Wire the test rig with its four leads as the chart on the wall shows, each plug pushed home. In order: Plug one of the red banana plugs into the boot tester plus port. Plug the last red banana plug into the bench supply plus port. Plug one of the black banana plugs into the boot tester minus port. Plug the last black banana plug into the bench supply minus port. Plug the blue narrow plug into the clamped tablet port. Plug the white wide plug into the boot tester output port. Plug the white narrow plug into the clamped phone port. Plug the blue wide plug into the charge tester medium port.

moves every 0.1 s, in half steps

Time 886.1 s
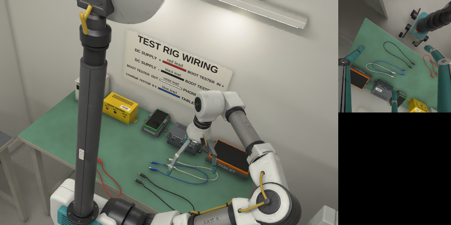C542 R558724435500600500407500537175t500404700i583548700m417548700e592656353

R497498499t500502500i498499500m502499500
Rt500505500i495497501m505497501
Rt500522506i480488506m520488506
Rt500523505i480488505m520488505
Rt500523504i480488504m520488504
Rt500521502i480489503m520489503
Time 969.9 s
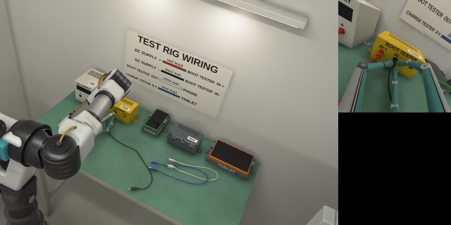C542 R472792552542528586590500456012t500488699i510508699m490507700e480690491

Rt500494499i504502501m497503500
Rt500490501i500499500m501500500
Rt500489501m501498500
Rt500489501i499498500
Rt500490500
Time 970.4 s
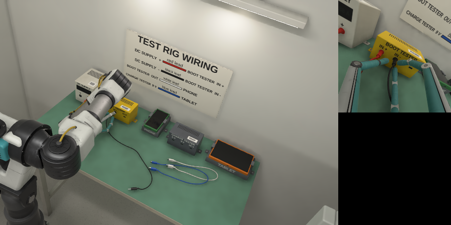C542 R472792552542528586590500456023t500473700i512508699m489507700e480690491

hold
hold
hold
hold
R491490485493496494500
R484484470484494490500
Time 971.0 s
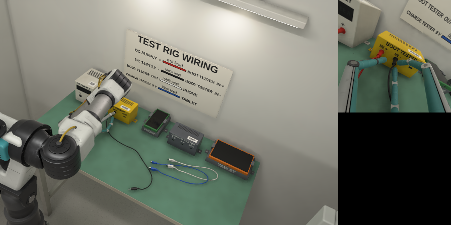C542 R471792551542529586590498457026t500469700i512507699m489507700e480690491

R480474461473490480500
R478470462464488470500
R480464467455486459500e461414502
R487462471448484454500e476412496
R501464460441484453500e502414486
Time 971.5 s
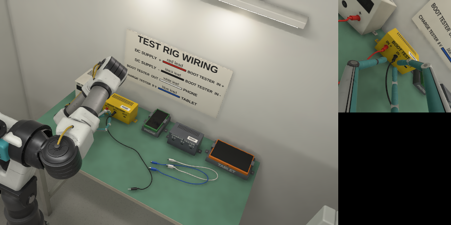C542 R468787544543541580589468469026t500469700i512507699m489507700e475677491

R519470445436484457500e553428471
R537478428430484464500e596442455
R549484416427484470500e629456440
R560486406424480478500e653464420
R566486399423478485500e668474400
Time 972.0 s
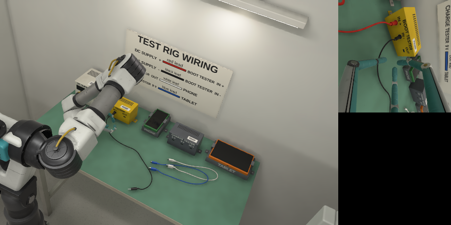C542 R477785528547565560581441501026t500469700i512507699m489507700e492665483

R571486392423474496500e684484373
R575486386424470507500e688496344
R583486380429468518500e678488318
R588488376436464528500
R590490370446462536500
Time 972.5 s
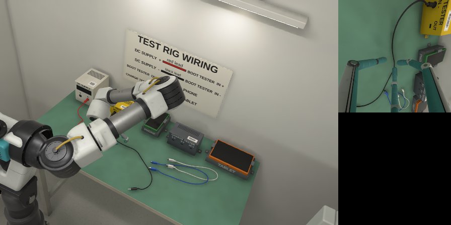C542 R493785503532590529579457544026t500469700i512507699m489507700e526662454

R587490369458462542500
R582492376469462543500
R576494383479464541500
R572496389488464536500
R570498390495462533500
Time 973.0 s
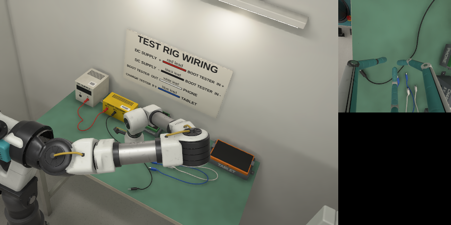C542 R507784479501599516573488568026t500469700i512507699m489507700e546669405

R566504390501460530500
R560514393501460526500e469658281
R554524398501460522500e458622332
R545528415499466518500e460574386
R535526433499472512500e470538426
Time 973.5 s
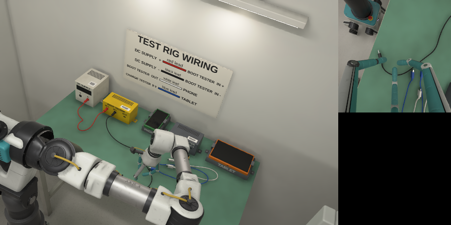C542 R517788459480597515555498584026t500469700i512507699m489507700e542695365

R522516457e482512457
Re491504480
R502502490500496500500
hold
hold
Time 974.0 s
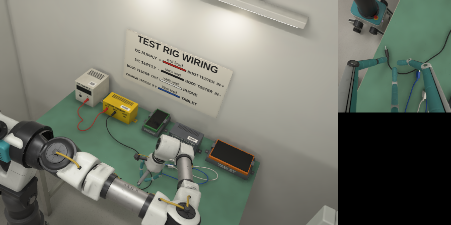C542 R519789455478597513550499587026t500469700i512507699m489507700e540697360

R497498499
Ri494496501m505497500
hold
Ri495497500
hold
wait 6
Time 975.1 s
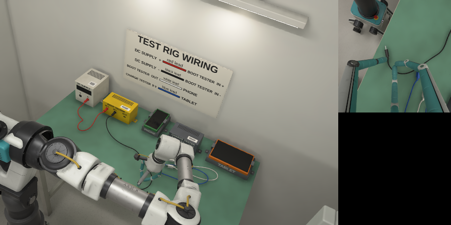C542 R519789455478597513550499587018t500469700i506504700m494504700e540697360

R493506499500492500500
R486518498500482500500
R476532496498470501500
R469542495498462501500
R469548495498462501500
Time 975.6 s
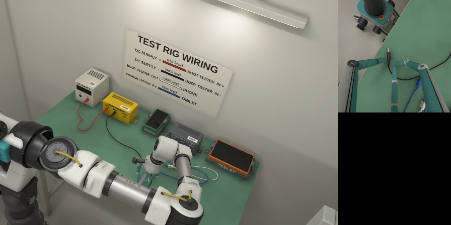C542 R516795455476597509536500593018t500469700i506504700m494504700e542695364

R473550495500468500500
R481544498500480500500
R488534499
R495522498
hold
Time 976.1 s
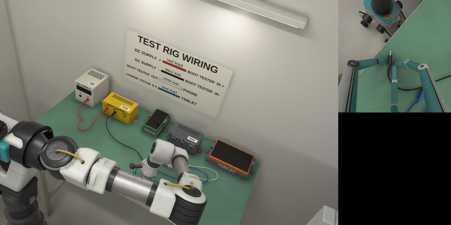C542 R514801454475597506525500597017t500469700i506504700m495502699e545693371

hold
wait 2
Rt500505500i496497500m503499501
hold
hold
R495510498t500505500
